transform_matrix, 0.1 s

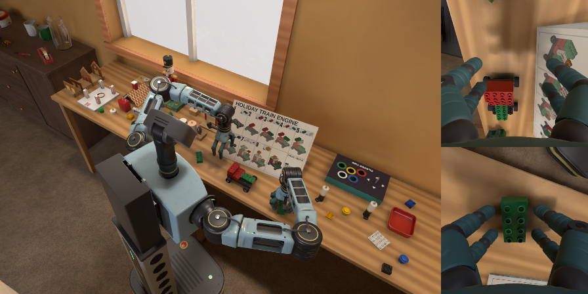R 453 -243 23, 0 0 -100, -57 82 0, 47, tips 18 -32 131, 19 31 131, -19 31 131, -19 -31 131. L 422 121 121, 0 1 -100, 96 27 0, 78, tips 18 47 131, 19 -48 131, -19 -47 131, -19 47 131. Base. Camera -254 -585 1163, 47 50 -73, 75 -66 3
right matrix: -0.823 -0.567 0.002 0.453 -0.567 0.823 -0.001 -0.243 -0.001 -0.002 -1.000 0.023; gripper: 0.047; thumb: 0.018 -0.032 0.131; index: 0.019 0.031 0.131; middle: -0.019 0.031 0.131; ring: -0.019 -0.031 0.131
left matrix: -0.271 0.962 -0.001 0.422 0.962 0.271 0.007 0.121 0.007 0.001 -1.000 0.121; gripper: 0.078; thumb: 0.018 0.047 0.131; index: 0.019 -0.048 0.131; middle: -0.019 -0.047 0.131; ring: -0.019 0.047 0.131
base: 0.000 0.000 0.000

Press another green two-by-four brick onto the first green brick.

right matrix: -0.823 -0.567 0.003 0.453 -0.567 0.823 -0.001 -0.242 -0.002 -0.002 -1.000 0.022; index: 0.019 0.032 0.131; middle: -0.019 0.032 0.131; ring: -0.019 -0.032 0.131
left matrix: -0.271 0.962 -0.001 0.422 0.962 0.271 0.007 0.121 0.008 0.001 -1.000 0.121; index: 0.019 -0.047 0.131
